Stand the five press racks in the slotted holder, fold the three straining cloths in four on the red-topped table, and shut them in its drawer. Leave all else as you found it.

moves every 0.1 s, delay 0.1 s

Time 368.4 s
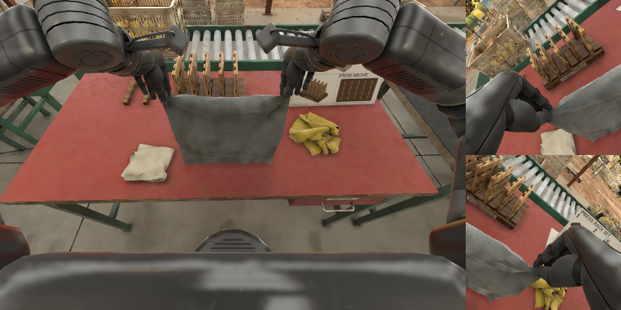C558 R531571339499600505497495600000t515542625i522551626m504548626r487547622l472549610e605551300 L458571336500600505504505400000t516459625i521447626m505452626r487453622l472451609e384547295 E500557

hold
R500499499
hold
L501499499
hold
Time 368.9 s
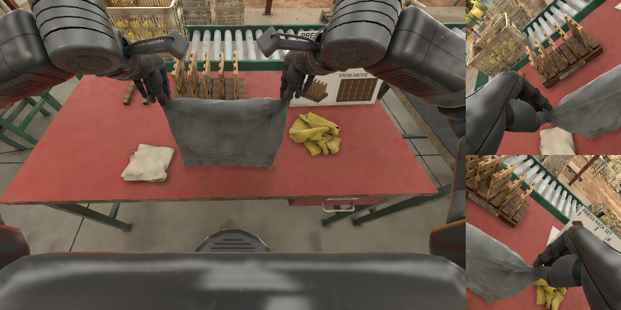C558 R531572338499600504497496600000t515542625i522551626m504548626r487547622l472549610e606551300 L458572334500600504503504400000t516459625i521447626m505452626r487453622l472451609e384547295 E500557

hold
hold
hold
hold
hold
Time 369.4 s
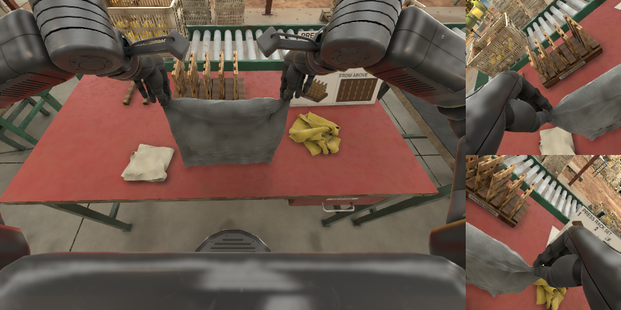C558 R531572338499600504497496600000t515542625i522551626m504548626r487547622l472549610e606551300 L458572334500600504503504400000t516459625i521447626m505452626r487453622l472451609e384547295 E500557

hold
hold
L500499500
R501502502 L500502502
R500506506499500499500 L500506506
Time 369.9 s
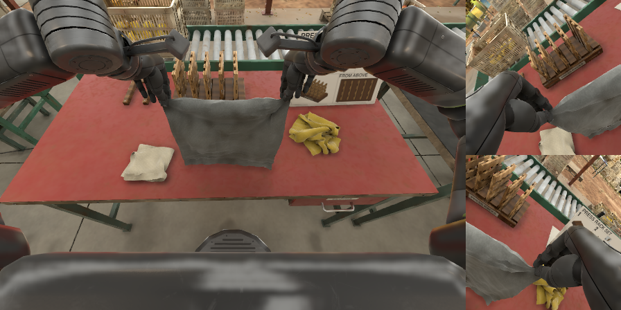C558 R531572338499600504497496600000t515542625i522551626m504548626r487547622l472549610e606551300 L458572335500600504503504400000t516459625i521447626m505452626r487453622l472451609e384547295 E500557

R500510511498499499500 L500510511499500501500
R499513515 L499513515498500501500
R499514517499500500500 L499514516
R499515517 L499514517
R499513516 L499514517
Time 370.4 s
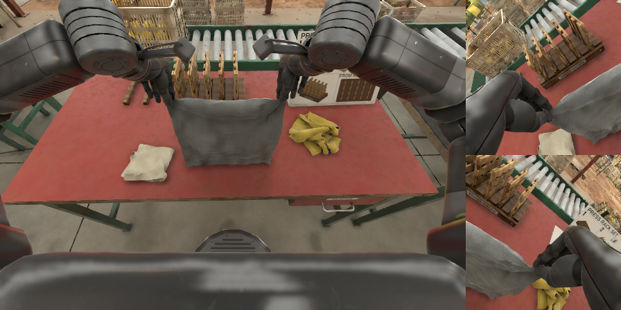C558 R530578345500600501497499600000t515542625i522551626m504548626r487547622l472549610e605554300 L458578342499600501503501400000t516459625i521447626m505452626r487453622l472451609e385550295 E500557

R499513516500500500500 L499513516500500500500
R499513517 L499513516
R499513517 L499513517
R499513517500500500500 L499513518500500499500
R499513517 L499513517
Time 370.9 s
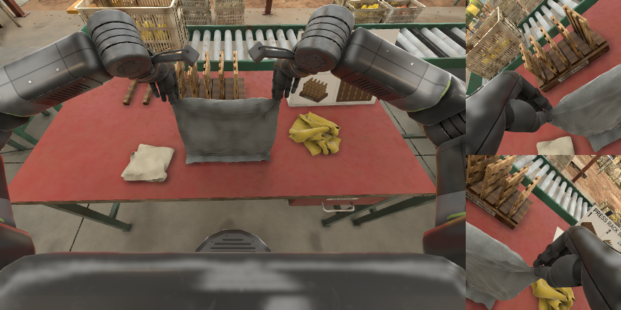C558 R530585354500600501497499600000t515542625i522551626m504548626r487547622l472549610e603558301 L457585351499600501503501400000t516459625i521447626m505452626r487453622l472451609e386554296 E500557

R500513517500500500500 L499513517500500500500e504503503
R500514517 L499513517
R499514517500500500500 L499513517500500500500
R499513517 L499514516
R499513516e495502503 L499513516
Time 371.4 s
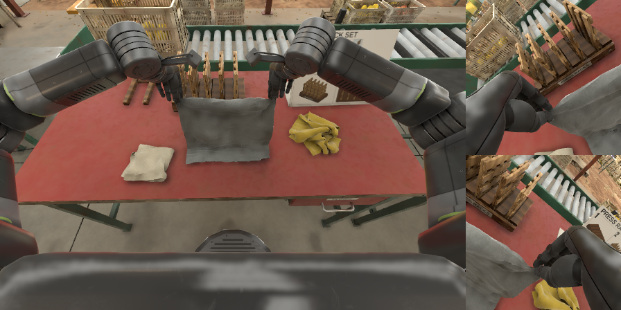C558 R529593363500600500497500600000t515542625i522551626m504548626r487547622l472549610e600561303 L456593360500600500503500400000t516459625i521447626m505452626r487453622l472451609e388557298 E500557

R500514516 L499513516
R499513516 L499513517
R499514516 L500514516
R499514517 L499514517
R499514517 L499514517
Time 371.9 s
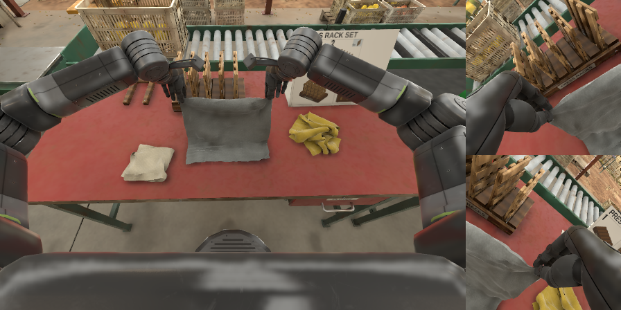C558 R529601372501600500497500600000t515542625i522551626m504548626r487547622l472549610e596564305 L456601369500600500503500400000t516459625i521447626m505452626r487453622l472451609e391561300 E500557

R499513516 L499514516
R500514516 L499514516
R499514516 L499513516
R500514515 L500513516
R500511512 L499511512
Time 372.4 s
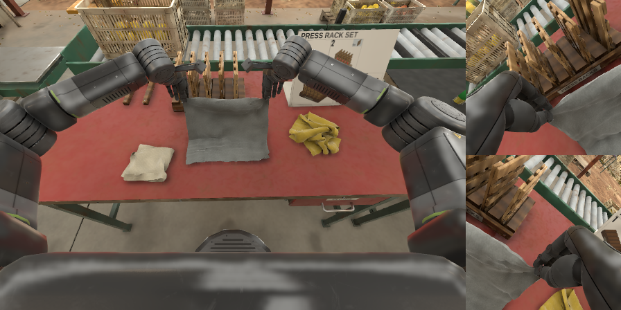C558 R529609381500600500497500600000t515542625i522551626m504548626r487547622l472549610e592567306 L456608378500600500503500400000t516459625i521447626m505452626r487453622l472451609e395564302 E500557

R500507509 L499508509
R500503504 L500503504
hold
hold
hold
